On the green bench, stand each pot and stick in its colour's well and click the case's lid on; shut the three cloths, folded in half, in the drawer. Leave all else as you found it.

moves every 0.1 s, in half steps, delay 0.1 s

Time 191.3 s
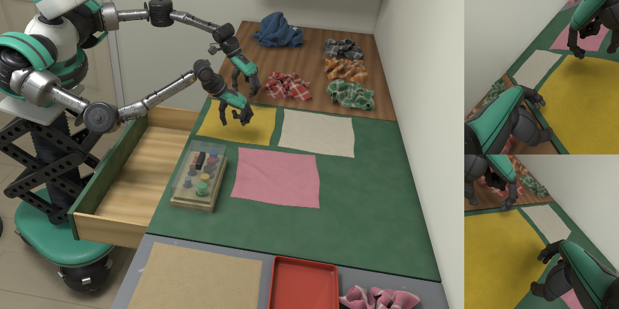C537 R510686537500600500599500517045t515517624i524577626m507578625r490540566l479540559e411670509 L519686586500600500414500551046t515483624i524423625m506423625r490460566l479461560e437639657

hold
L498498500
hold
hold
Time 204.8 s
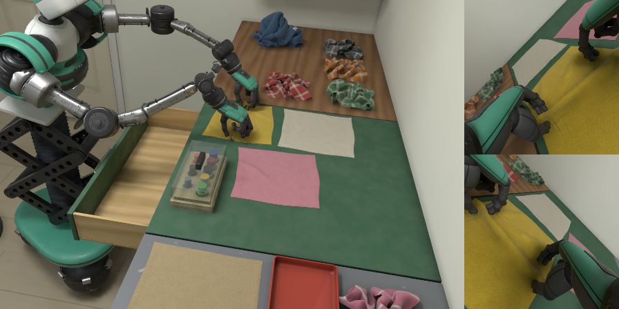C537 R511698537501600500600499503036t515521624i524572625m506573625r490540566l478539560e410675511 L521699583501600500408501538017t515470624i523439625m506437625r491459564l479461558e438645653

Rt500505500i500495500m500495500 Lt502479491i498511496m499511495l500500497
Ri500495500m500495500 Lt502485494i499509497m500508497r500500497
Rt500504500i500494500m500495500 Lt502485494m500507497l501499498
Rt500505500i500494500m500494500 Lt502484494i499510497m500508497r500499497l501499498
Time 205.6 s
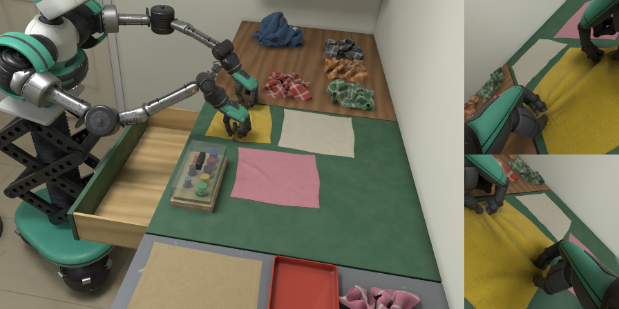C537 R512698537500600500600500503015t515531625i525563627m507561626r490540566l478539560e410674511 L521699583501600500408501538000t516458621i523445625m505447623r490458558l478459553e438645653

Rt500505500m500494500 Lt502481492l500499499
Rt500505500m500496499 L498502500i496513495m499510496r500499499
Rt500506500m500498499 Lt501480491m498510495
Rt500506500
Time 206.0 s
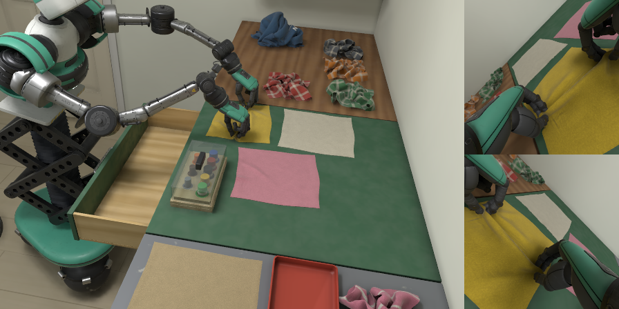C537 R512698537500600500600500503007t515536625i524561626m507557627r490540566l478539560e410674511 L521699583501600500408501538000t517458622i525446625m507447624r490457556l478458551e438645653

Rt500507499 Lt502479491i497514494m499511495
Rt499508499
Rt500508497i500497499m499495498
Rt501518493i499491498m499490496r500500498l501500498 Lt501478490i495515494
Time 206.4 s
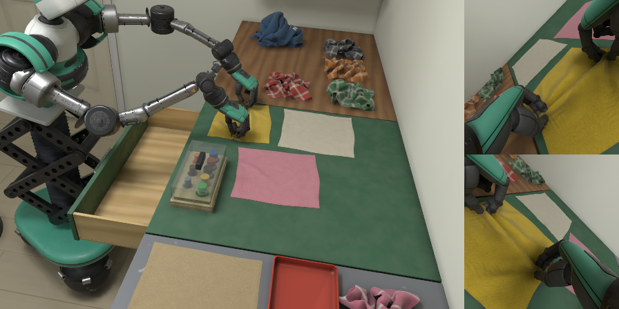C537 R512698537499600500600501503004t516540626i524561626m507558626r490540566l478539560e410674511 L521698583501600500408501538000t517458622i525446625m507448624r490457556l478458551e438645653

R500504498t503527487i498487495m499486493r500500497 Lm498511494
Rt503528486i498486495m499484492r500500497l501500497
Rr500500497 Lm499511494
Rr500500497l501500497
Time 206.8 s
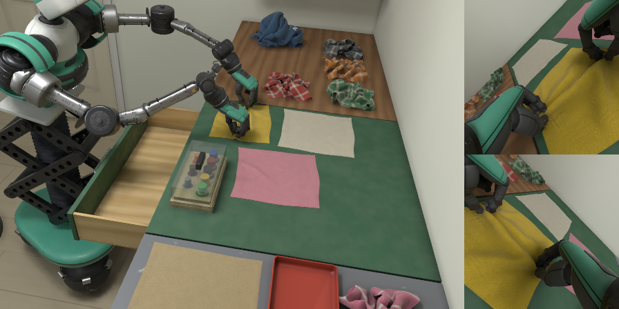C537 R512698537499600500600501503000t517544624i524558625m509557626r490540563l479539557e410674511 L521698583501600499408501538000t516458622i524446626m505448624r490457556l478458551e438645653

Rr500500497
Rl500500498
R500502500t500522489i497491496m495487493
R502500502t499503497i499501499m497498497r500500502l500500502
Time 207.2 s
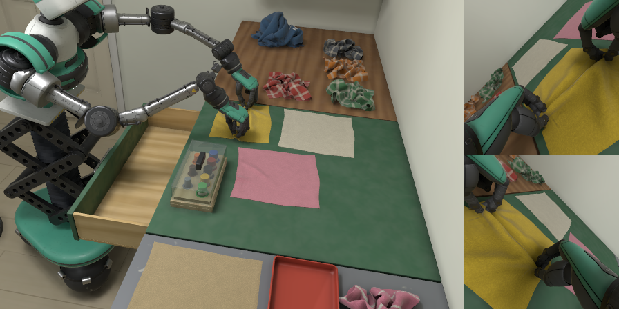C537 R512698536499600500600501503000t517544624i525557625m510557626r490540560l479539554e410674511 L521698583501600500408501538000t517458622i524446626m506448624r490457556l478458551e438645653

R504498501t498483500i499512500m498512499l500500503
R506496501t499478501i500514501m499516501r500501505
R506494501t499478501i500513501m499515501l500500502
R506496501t500489500i500505500m499506500l500500502
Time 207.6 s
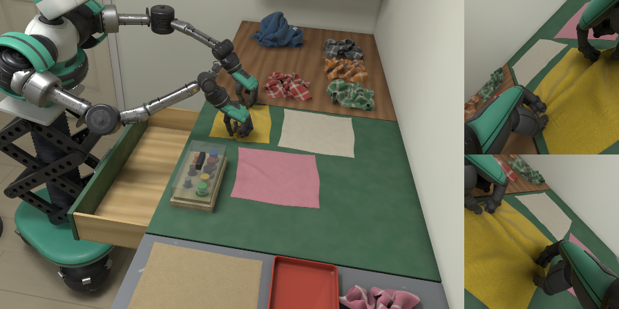C537 R513697537499600500600501503027t515527624i523570625m507569625r490540564l479539557e411673512 L521698583501600500408501538000t517458622i524446626m506448624r490457556l478458551e438645653

R506500501t500497500r500500502
R506500501l500500502
R506500501
R508500500
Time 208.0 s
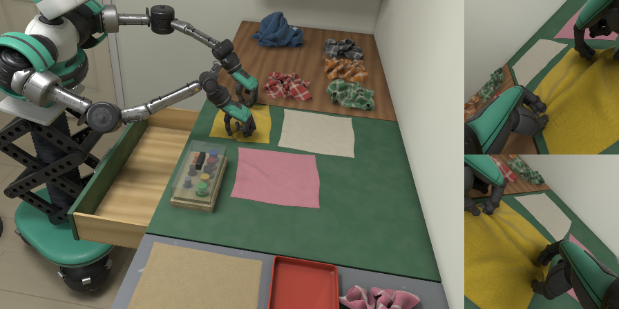C537 R514697537499600500600501503036t515521624i523572625m506573625r490540566l478539559e412671513 L521698583501600500408501538000t517458622i524446626m506448624r490457556l478458551e438645653

R508500500
R506498501
R506500501
R506500501
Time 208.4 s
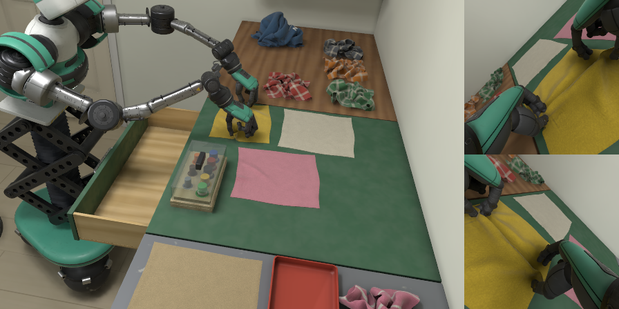C537 R515697537499600500600501503036t515521624i523572625m506572625r490540566l478539560e413670514 L521698583501600500408501538000t517458622i524446626m506448624r490457556l478458551e438645653

R506502501
R504504499
R502506500
R500508500
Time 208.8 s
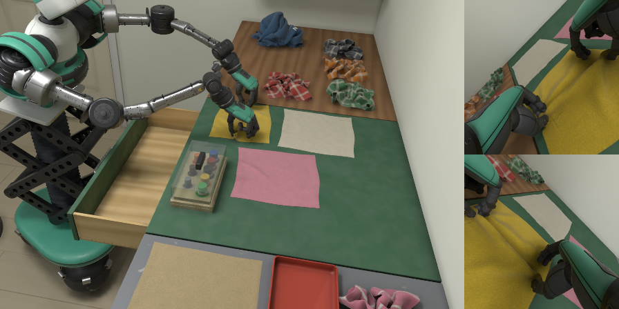C537 R517698537499600500600501503036t515521624i523572625m506572625r490540566l478539560e413669515 L521698583501600500408501538000t517458622i524446626m506448624r490457556l478458551e438645653

hold
R500506500
Rm501500501 Li497516493
hold
hold
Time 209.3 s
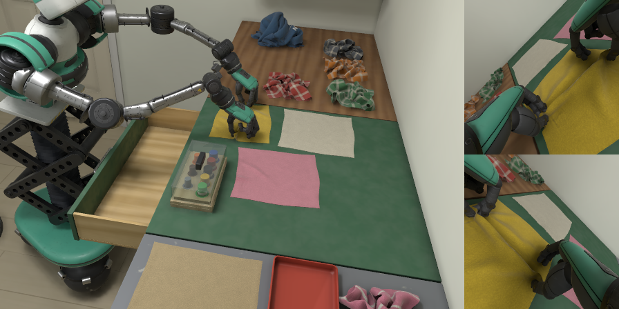C537 R517698537499600500600501503036t515521624i523572625m506572625r490540566l478539560e413669515 L521698583501600500408501538000t517458623i526447625m506448624r490457556l478458551e438645653

Li493514494m499511494
Rt500501500
R498506500t500506500i500496500m500495500
R496506501
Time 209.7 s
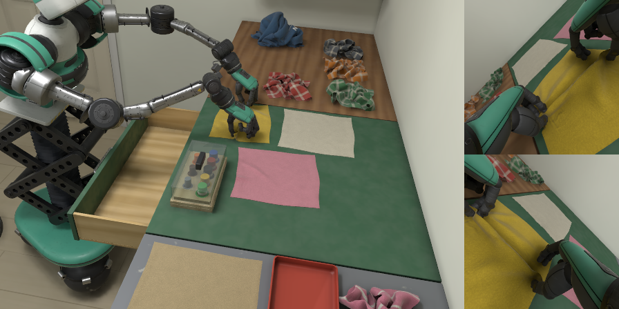C537 R517698537499600500600501503035t515522625i523571625m506572625r490540566l478539560e413670515 L521698583501600499408501538000t515458622i523447626m502450623r490457556l478458551e438645653

R494506501t500506500i500496500
R492506500t500506500i500496501m500494500
R492506500t500506500i500496500
R492506500t500506500i500495500m500494500
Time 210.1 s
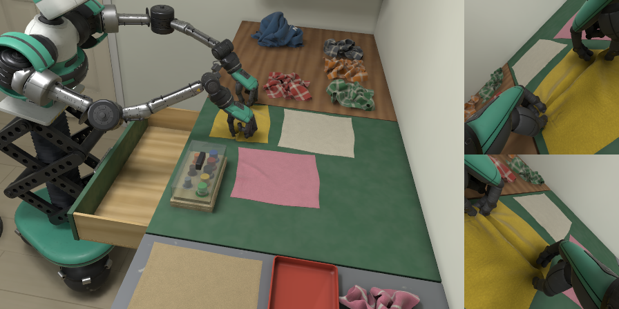C537 R516698537500600500600500503025t515527625i523567626m507568626r490540566l478539560e413671514 L521698583501600499408501538000t515458622i523447626m502450623r490457556l478458551e438645653

R492506500t500506500i500494500m500499500
R491506498t500506499i500495500m500499499
R491508498t500506500i500494500
R492506500t500505500i500494500
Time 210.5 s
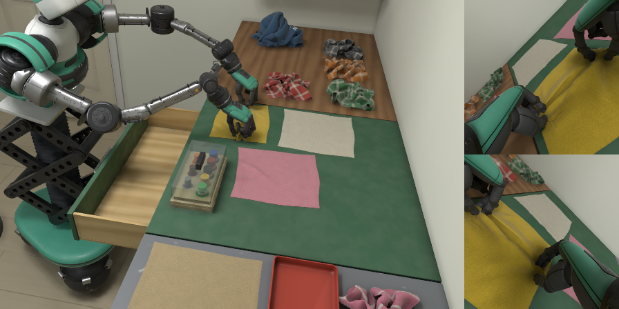C537 R514698537500600500600500503015t515534625i523560626m507568626r490540566l478539560e412672513 L521698583501600499408501538000t515458622i523447626m502450623r490457556l478458551e438645653

R492506500t500505500i500494500m500499500
R491506498t500506499i500492499
R493506497t500506499i500493499
R493506497t500506500i500493499
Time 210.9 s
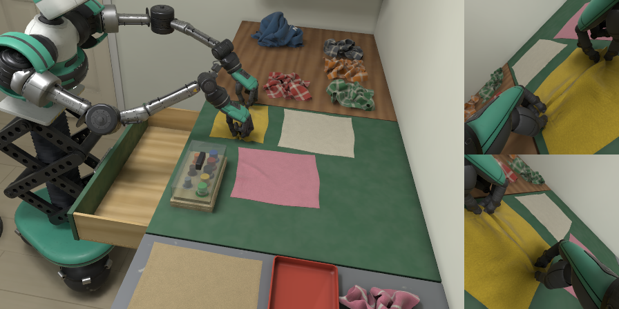C537 R513698537500600500600500503005t515540625i525554626m507567625r490540566l478539560e411673512 L521698583501600499408501538000t515458622i523447626m502450623r490457556l478458551e438645653

Ri499497499
R496506499t500506500
Rt501504499i498494498m500498500
Rt502515494i497487495m499491497r500500498l501500498
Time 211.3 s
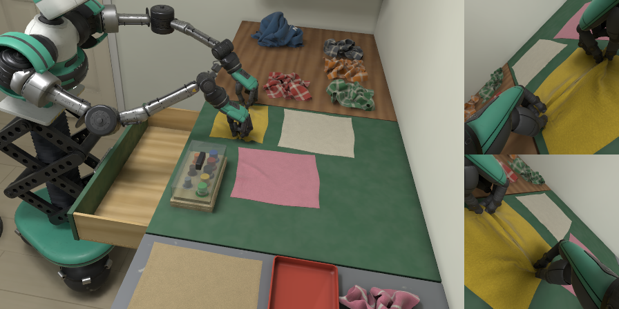C537 R512698537499600500600501503003t514542626i525554627m507567626r490540566l478539560e411674512 L521698583501600499408501538000t515458622i523447626m502450623r490457556l478458551e438645653

Rt504526489i495482493m499486495r500500497
Rt505533485i493481492m499485494l501500497
Rr500500497
Ri492486494r500500497l500500497
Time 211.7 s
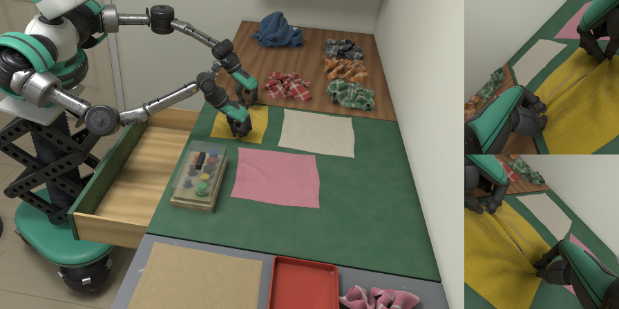C537 R512698537499600500600501503000t512544625i526548625m506563625r490540564l479539557e411674512 L521698583501600499408501538000t515458622i523447626m502450623r490457556l478458551e438645653

Rr500500497
Rr500500497l500501498
Rr500500497l500501498
R499504496l500501498 L500502502
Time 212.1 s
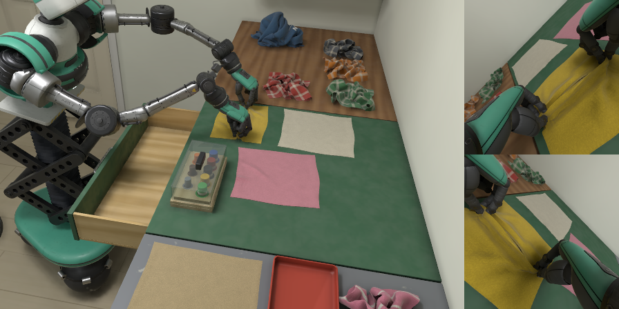C537 R512698537499600500600501503000t511545625i526548625m506563625r491540559l479540554e411674512 L521698583501600499408501538000t515458622i523447626m502450623r490457556l478458551e438645653

R499500496r500501498l500501498 L500500502
R501492496 L500492502
R501482496r499501498l500501499 L500482502
R499474496r499501499l500501499 L500472502
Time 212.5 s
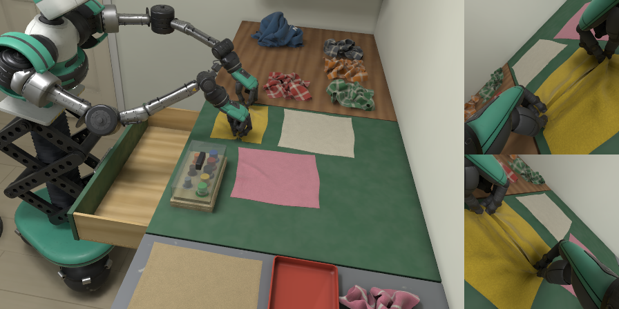C537 R512697537499600500600501503000t511545624i526548625m506562625r491541557l478541552e411674512 L521697583500600500408500538000t515458622i523447626m502450623r490457556l478458551e438644653

R498468498 L500466502
R500466498r500502499 L500464502
R500464498 L500464502
R500464498 L498466502e498480502
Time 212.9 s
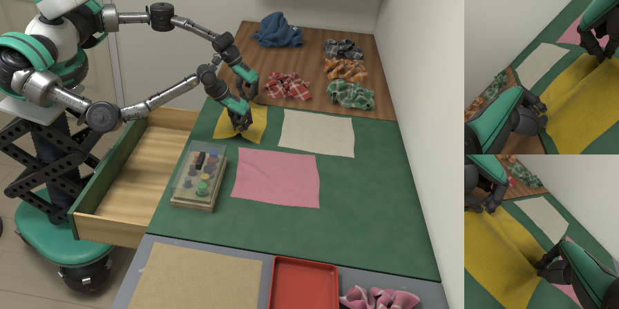C537 R512690537499600500600501503000t511545624i526548625m506562625r490543556l478542551e412671512 L521691583501600500408501538000t515458622i523447626m502450623r490457556l478458551e438642653

R500466498 L498466502
R500466498 L500464502
R500464498 L500464500i497515493m503509495
R500464498 L500464500
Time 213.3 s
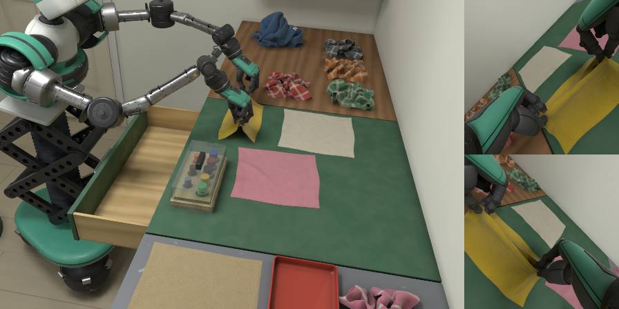C537 R512683537499600500600501503000t511545624i526548625m506562625r490543556l478542551e413667512 L521684583501600500408501538000t515458622i523447626m502450623r490457556l478458551e438639653

R500464498 L498464502
R500466500 L498464502
R500464500 L498464502
R498468498 L500466502
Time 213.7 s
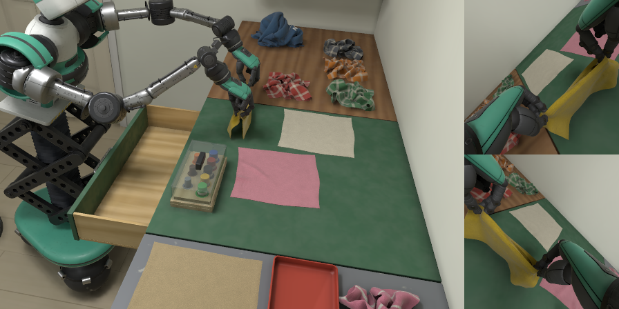C537 R512676537499600500600501503000t511545624i526548625m506562625r490543556l478542551e415663513 L521677583501600500408501538000t515458622i523446626m504450623r490457556l478458551e438636653

R500470498 L500470500
R500478498 L500478500
R500484498 L498486502
L498492502
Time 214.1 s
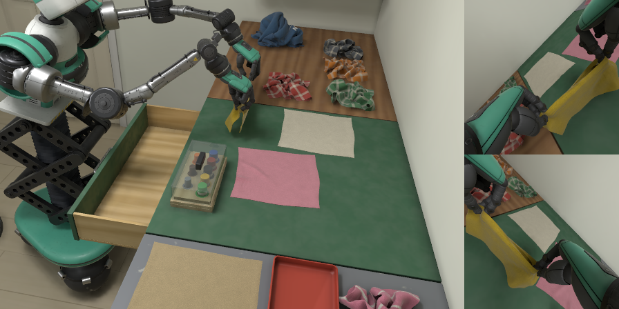C537 R512670537499600500600501503000t511545624i526548625m506562625r490543556l478542551e416659514 L521671583501600500408501538000t515458622i523446626m504450623r490457556l478458551e438634652

R500496500
hold
hold
hold
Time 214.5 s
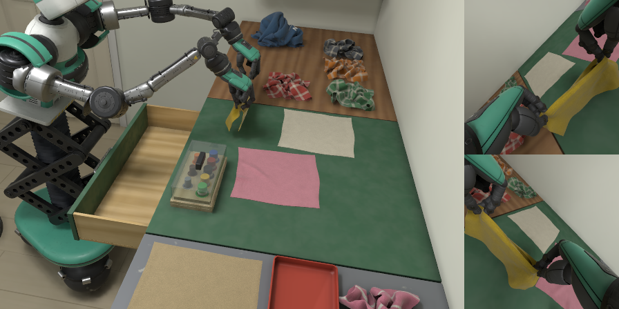C537 R512670537499600500600501503000t511545624i526548625m506562625r490543556l478542551e416659514 L521671583500600500408501538000t515458622i523446626m504450623r490457556l478458551e438634652

hold
hold
hold
hold
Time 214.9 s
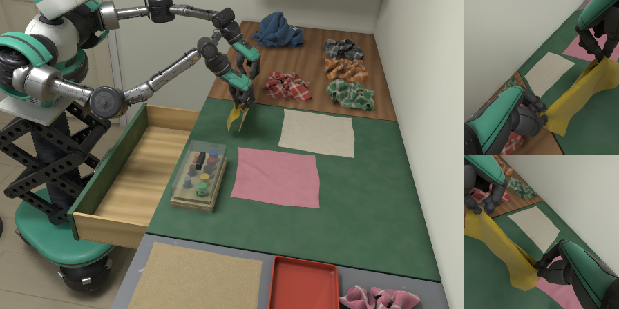C537 R512670537499600500600501503000t511545624i526548625m506562625r490543556l478542551e416659514 L521671583501600500408501538000t515458622i523446626m504450623r490457556l478458551e438634652

hold
hold
hold
hold
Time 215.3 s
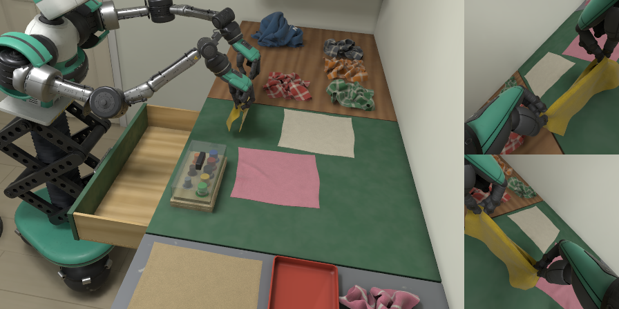C537 R512670537499600500600501503000t511545624i526548625m506562625r490543556l478542551e416659514 L521671583501600500408501538000t515458622i523446626m504450623r490457556l478458551e438634652

hold
hold
hold
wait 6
R491498498500500498500 L494498499500500498500
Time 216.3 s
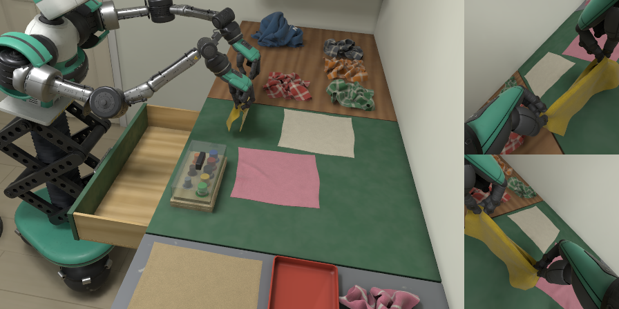C537 R512670537499600500600501503000t511545624i526548625m506562625r490543556l478542551e416659514 L521671583501600500408501538000t515458622i523446626m504450623r490457556l478458551e438634652

R483498496 L485498497
R468498493499500496500 L470498495499500496500e492492527
R455498490499500494500e477532454 L455498492499500494500
R442500489498500492500e470534439 L442498491499500494500
